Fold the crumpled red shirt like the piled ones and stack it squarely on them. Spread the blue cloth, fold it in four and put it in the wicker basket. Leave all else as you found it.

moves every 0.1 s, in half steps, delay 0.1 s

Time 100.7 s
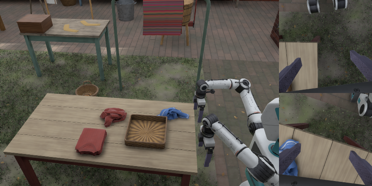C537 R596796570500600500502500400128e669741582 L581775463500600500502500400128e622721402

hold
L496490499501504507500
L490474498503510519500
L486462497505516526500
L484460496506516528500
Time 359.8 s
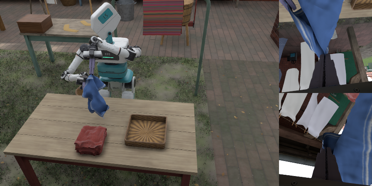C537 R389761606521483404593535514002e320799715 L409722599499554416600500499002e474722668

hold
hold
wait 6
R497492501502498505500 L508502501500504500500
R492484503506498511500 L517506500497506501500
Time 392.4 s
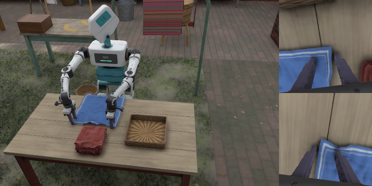C537 R359832596506600504515495599047e342760667 L437832583495600506486505401046e472760647

hold
R501502503501500498494 L499504504502502501490
R500502504 L500504506
R501502507503500499491 L501504509502500501496
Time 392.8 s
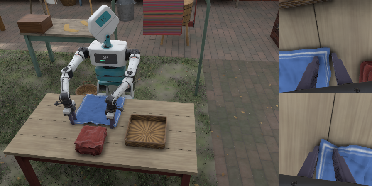C537 R359832596507600503515496599035e341760667 L437832582495600505485504401032e473760647

R501502509e496494500 L500504511
R503502510502500501496 L502502512503500499493
R501502509 L502502512
R501502507500500500493 L503502510502500501495e514494497
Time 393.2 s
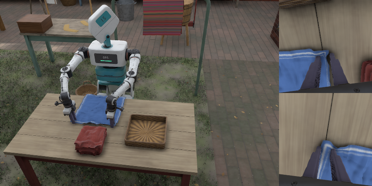C537 R359832597506600504515495599023e339760668 L437832584495600505485504401022e476760646

R501502507 L501502509
R501502507501500498495 L501502509502500501494
R500502506 L501502507
R500502506500500500494 L502502505500500500494
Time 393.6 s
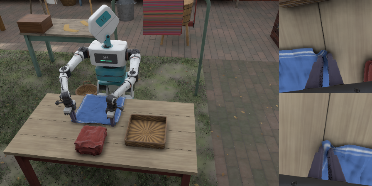C537 R359832599507600504515495599011e336760669 L437832586495600506485505401012e479759646

R500502506500500500494 L501502507500500500494
R500502506 L501502507
R501502507 L501502507
R501502509 L501502509
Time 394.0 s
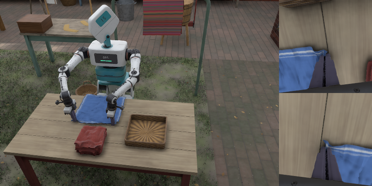C537 R360832600507600504515495599002e334760670 L438832587495600505485505401002e482759646

hold
R499502502
hold
hold
hold
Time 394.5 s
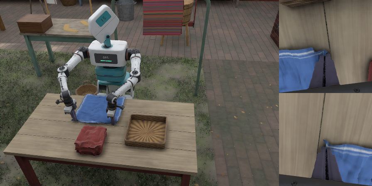C537 R360832601507600504515495599002e333760670 L438832588495600505485505401002e483759646

hold
R501488507 L502490505
R502476512 L502476512501500503500
R503466514499500497500 L502466516500500504495
R504464517 L503464519
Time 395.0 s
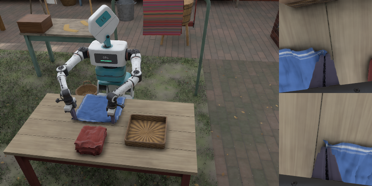C537 R360827603507600503514496599002e330758672 L438828590493600506485505401002e488758646

R503464520500500496500 L503462520499500502500
R504464523500500496500 L504462523499500504500
R505462526499500497500 L505462526500500504500
R506460528499500497500 L506462528
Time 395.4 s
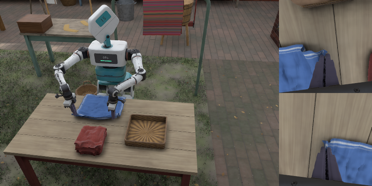C537 R361819608510600502514496599002e323756675 L439819595491599505485503401002e496755647

R505462530498500495500e467480519 L504462532500500504500
R506462533 L506462535500500504500e539482509
R507464537500500496500 L507464537500500504500
R506464539500500496500 L506464539500500504500
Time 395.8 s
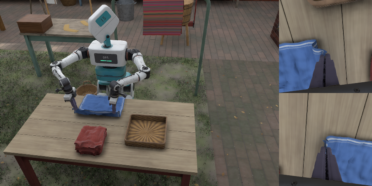C537 R362811615513599501514498599002e316751679 L440811603488599504485502401002e505751649

R506468543500500496500 L506468543500500504500
R508470544500500496500 L508470544500500504500
R507474546500500496500 L509474547502500505500
R509478549500500496500 L509476549502500505500
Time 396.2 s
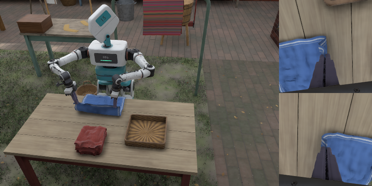C537 R364803627516599499514499599002e309750685 L442803614484599504485502401002e513750653

R509482549500500496500 L508482551500500504500
R510486551500500496500 L507486552500500504500e534494518
R510492551500500494500 L509492553500500504500e535496520
R508496551499500493500 L510496551500500504500e536496523
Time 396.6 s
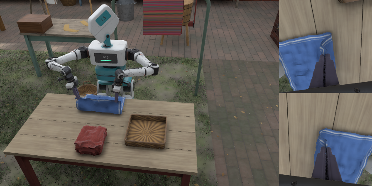C537 R366801638520598498515499599002e303750692 L444801625480598503486500401002e522749657

R508500551 L508500551500500504500e534502522
R510502551500500496500 L508502551500502504500
R510510551500500496500 L510510551500502504500
R507516548500498496500 L508516551502500505500
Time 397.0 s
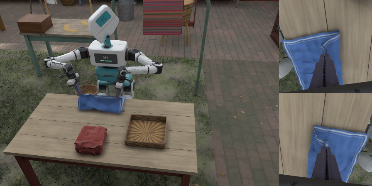C537 R368802648522597496515500599002e298752699 L446802635477597503485499401002e529750662

R507518546500498496500 L507518548500500504500
R507522546500500496500 L507522546500500504500
R507524542498500495500 L507524542500500504500
R508526540 L508526540500500504500
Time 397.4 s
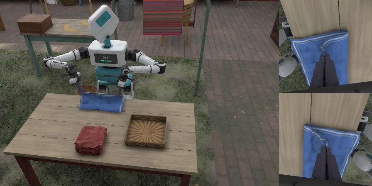C537 R370807659526596495514502599002e293754706 L448807646473596503485499401002e535753668

R507530537500500496500 L507530537500500504500
R506532535500500496500 L507532535500500504500
R504532532500500496500 L506532533
R505532530e487504527 L505532530501500503500
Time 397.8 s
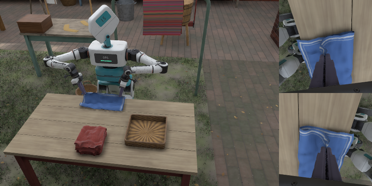C537 R371814666529596494515502599002e291757712 L449814654471596503485498401002e540756673

R505532526499500497500 L503532525500500504500
R504532523499500497500 L504532523499500504500
R503530520499500497500 L504530521499500504500
R503528519499500497500 L503528519
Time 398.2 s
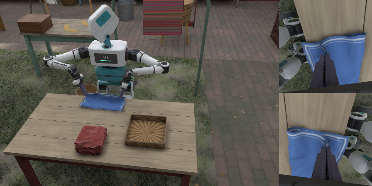C537 R372820671531595493515502599002e289759717 L450820659468595502486498401002e544758677

R502528516499500497500 L502528516499500502500
R501524513499500497500 L503524514499500502500
R501514507499500497500 L501514507
R501504503
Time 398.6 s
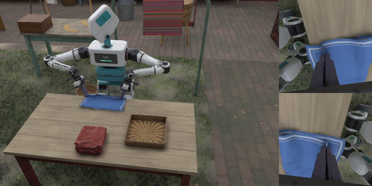C537 R372825673533594492515503599002e288760721 L450825661467594502486497401002e545760680

L500500500
hold
hold
R500506504 L498508516506500502500
R500512511503500499500 L496514531511500504500
